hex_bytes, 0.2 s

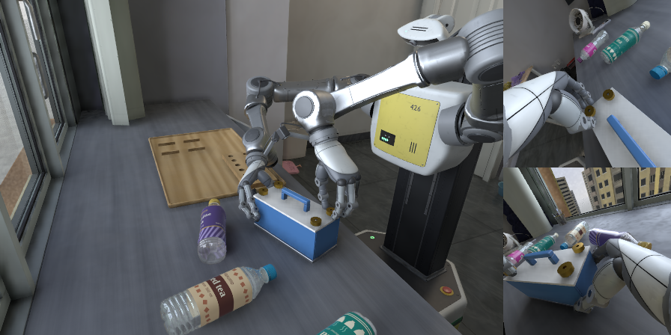R 49 481 755, 53 58 -63, -76 0 -65, 85, tips 10 0 134, 26 105 137, 8 98 136, -11 46 60. L 180 413 647, 0 100 0, -50 0 87, 26, tips 15 -30 134, 26 -72 136, 7 -71 135, -11 -44 72. Base. Camera 521, 0 43 90, 100 0 0

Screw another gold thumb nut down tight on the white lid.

8008008008008008005398008007F3800800800800800800800800800800800800800800800D6480F7BF80180084D800800841800800800800800800800
